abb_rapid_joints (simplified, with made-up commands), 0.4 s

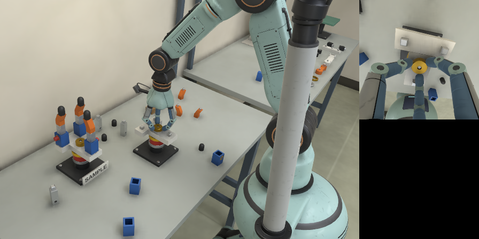R joints -7 14 121 -2 37 117, 383 49 922, 0 0 -100, -32 -95 0, 31, tips 0 -23 146, 21 11 146, -20 13 146. Torso joints 253. Base. Camera -167 821 1609, 43 -70 -57, -81 -58 11
MoveAbsJ [-7.1,13.7,120.7,-1.9,36.5,117.4], v10, fine, tool0;
g_MoveTo 30.8;
Set_thumb [0.0,-22.8,146.2];
Set_index [21.0,11.0,146.5];
Set_middle [-20.1,12.6,146.2];
Set_torso [253.1];
Set_base [0.0,0.0,0.0];

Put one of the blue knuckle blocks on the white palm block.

MoveAbsJ [-7.2,10.4,119.5,-1.7,41.1,117.3], v80, fine, tool0;
g_MoveTo 45.7;
Set_thumb [0.0,-30.6,146.3];
Set_index [26.7,15.1,146.5];
Set_middle [-27.1,15.6,146.2];
Set_base [-0.1,0.0,0.0];
